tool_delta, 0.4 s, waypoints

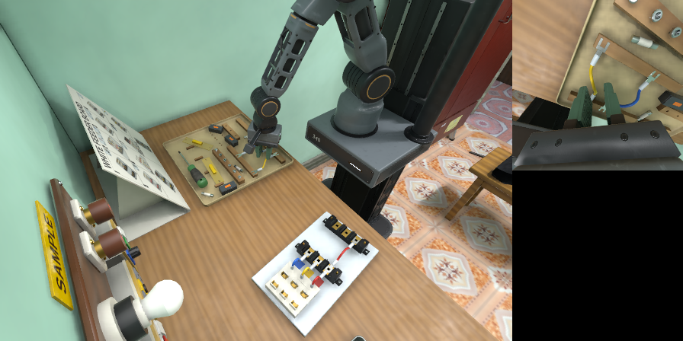R 27 626 687, 1 100 0, -96 1 29, 22. Base. Camera 1484, 0 72 70, 100 0 0

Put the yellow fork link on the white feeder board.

R505494516498500500500 B500500500
